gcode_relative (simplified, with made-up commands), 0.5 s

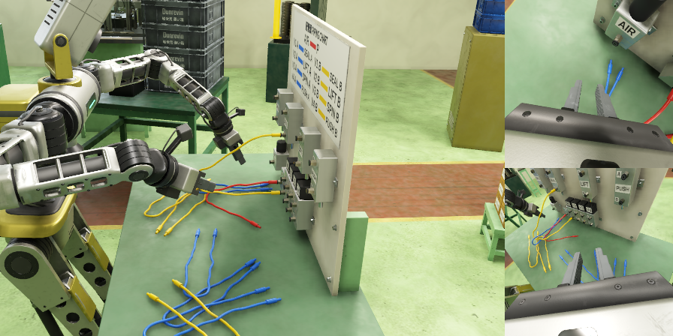R 392 -322 287, 59 62 -51, 72 -69 0, 26. L 516 293 92, 43 19 -88, 39 -92 0, 26. Base. Camera 383 -1331 758, 10 91 -39, 99 -9 3

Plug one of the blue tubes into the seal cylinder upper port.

T2 G91 G1 X5.3 Y9.1 Z-26.5 A-0.1 B0.0 C0.6 S26.4
